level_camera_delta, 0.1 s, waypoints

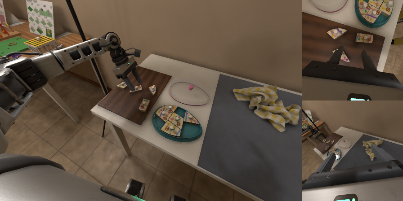R 471 91 78, -25 44 86, 96 0 27, 110. L -75 384 435, 41 89 -19, -41 0 -91, 56. Base. Head 17 49. Camera 476, 0 76 65, 100 0 0

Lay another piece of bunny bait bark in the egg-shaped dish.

R500500501 L460500533498483495500 B500500500 E495498
